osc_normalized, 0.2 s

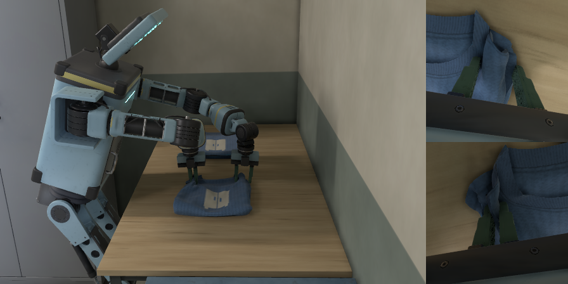R 367 62 23, 7 -1 -100, 100 -2 7, 8. L 569 73 24, -8 -1 -100, 100 -1 -8, 46. Base. Camera 532 -1680 831, -4 94 -34, 100 4 -3

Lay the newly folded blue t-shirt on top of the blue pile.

[0.000, 0.000, 0.000, 0.000, 0.000, 0.000, 0.94, 0.000, 0.000, 0.000, 0.000, 0.000, 0.000, 0.17, 0.000, 0.000, 0.000]
